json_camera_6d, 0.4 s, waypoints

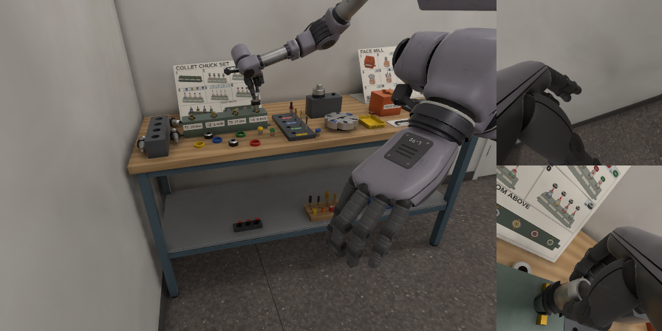R 30 -325 1337, 27 82 50, 16 -55 82, 24, tips 15 26 124, 22 64 126, 5 65 125, -12 43 56, -28 40 51. L 163 82 390, 5 87 49, 90 -26 36, 96, tips 15 12 123, 26 -105 124, 5 -106 125, -16 -106 122, -40 -102 103. Base. Camera 1357, -5 -87 -49
{"right": {"position": [0.030, -0.325, 1.337], "rotation": [-0.949, 0.141, 0.283, 0.163, -0.550, 0.819], "gripper": 0.024, "thumb": [0.015, 0.026, 0.124], "index": [0.022, 0.064, 0.126], "middle": [0.005, 0.065, 0.125], "ring": [-0.012, 0.043, 0.056], "little": [-0.028, 0.040, 0.051]}, "left": {"position": [0.163, 0.082, 0.390], "rotation": [-0.442, -0.423, 0.791, 0.896, -0.257, 0.363], "gripper": 0.096, "thumb": [0.015, 0.012, 0.123], "index": [0.026, -0.105, 0.124], "middle": [0.005, -0.106, 0.125], "ring": [-0.016, -0.106, 0.122], "little": [-0.040, -0.102, 0.103]}, "base": [0.000, 0.000, 0.000]}

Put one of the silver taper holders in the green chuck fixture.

{"right": {"position": [0.029, -0.309, 1.346], "rotation": [-0.950, 0.138, 0.281, 0.161, -0.552, 0.818], "gripper": 0.009, "thumb": [0.019, 0.059, 0.111], "index": [0.020, 0.045, 0.119], "middle": [0.005, 0.050, 0.118], "ring": [-0.012, 0.043, 0.056], "little": [-0.028, 0.040, 0.051]}, "left": {"position": [0.163, 0.082, 0.391], "rotation": [-0.441, -0.425, 0.791, 0.896, -0.258, 0.362], "gripper": 0.096, "thumb": [0.015, 0.012, 0.123], "index": [0.026, -0.105, 0.124], "middle": [0.005, -0.106, 0.125], "ring": [-0.016, -0.106, 0.122], "little": [-0.040, -0.102, 0.103]}, "base": [0.000, 0.000, 0.000]}
